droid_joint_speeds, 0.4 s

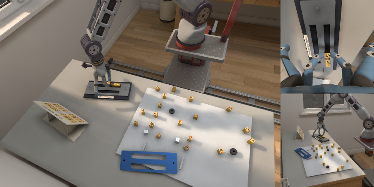R joints 38 39 100 0 39 126, 745 -354 56, 1 -1 -100, -96 -27 -1, 126, tips 18 -98 131, 18 104 128, -18 15 149, -18 -15 149. Torso joints 386. Camera 1184 109 758, -50 -29 -82, -39 92 -8

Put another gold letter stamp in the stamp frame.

[-0.01, 0.03, 0.02, 0.00, -0.05, 0.01, 0.00, 0.000, 0.000, 0.000, 0.000, 0.000, 0.000, 0.000, 0.000, 0.000, 0.000, 0.000, 0.000, 0.000]
